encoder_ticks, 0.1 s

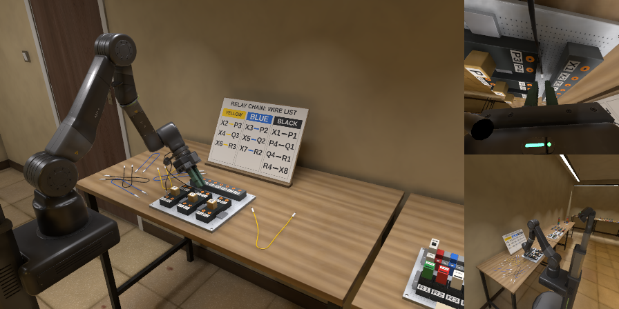R joints 4 48 109 -66 41 -50, 499 -193 51, 1 -60 -80, 97 20 -14, 13. Torso joints 473. Base. Camera -372 -1022 677, 73 56 -39, 59 -80 -5
2096,2595,3284,1295,2513,1476,13,473,0,0,2048

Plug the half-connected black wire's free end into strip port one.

2102,2612,3284,1270,2503,1501,13,473,0,0,2048
